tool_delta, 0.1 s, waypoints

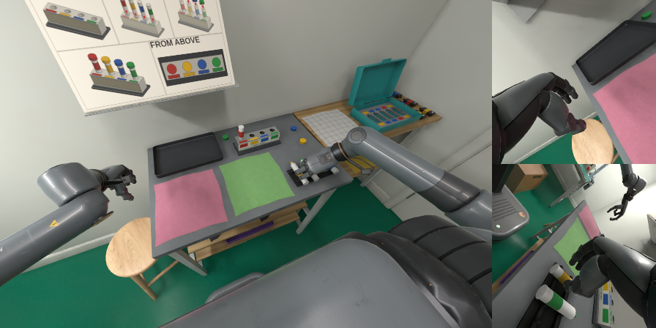R 237 543 392, -14 93 34, -93 -1 -36, 32, tips 17 22 123, 26 71 124, 6 71 124, -13 40 67. L -383 490 290, 0 100 0, 38 0 -92, 48, tips 17 -15 124, 26 -79 125, 6 -79 124, -13 -40 67. Base. Head -22 51. Camera 1411, 0 78 63, 100 0 0

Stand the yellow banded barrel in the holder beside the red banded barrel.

R511502524500500500492t500505500i500497500m500496500r500500500 L500499500500500501501t500501500i500500500m500500500r500500500 B500500500 E501500
